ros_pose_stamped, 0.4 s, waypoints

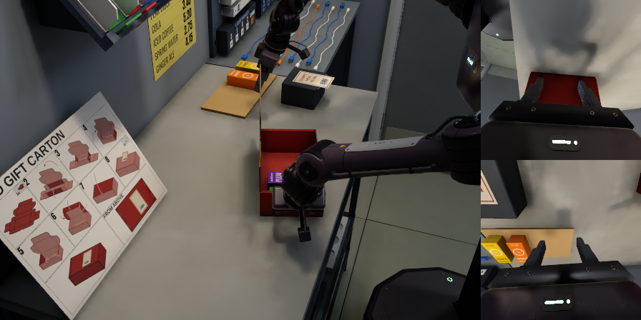R 579 -383 112, 28 -11 -95, 36 93 0, 62. L 545 101 39, -5 -57 -82, 100 -9 0, 69. Base. Camera 727 1039 891, -5 -80 -60, -100 6 -1
right_pose: {position: {x: 0.5790, y: -0.3827, z: 0.1119}, orientation: {x: 0.179, y: 0.972, z: -0.028, w: 0.149}}
right_gripper: {position: 0.0621}
left_pose: {position: {x: 0.5449, y: 0.1014, z: 0.0387}, orientation: {x: 0.704, y: 0.643, z: -0.223, w: 0.202}}
left_gripper: {position: 0.0695}
base: {forward: 0.0000, left: 0.0000, turn_left: 0.000}

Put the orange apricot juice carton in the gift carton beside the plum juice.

right_pose: {position: {x: 0.6100, y: -0.5265, z: 0.0957}, orientation: {x: 0.226, y: 0.962, z: -0.036, w: 0.149}}
left_pose: {position: {x: 0.5449, y: 0.1010, z: 0.0387}, orientation: {x: 0.704, y: 0.643, z: -0.223, w: 0.202}}
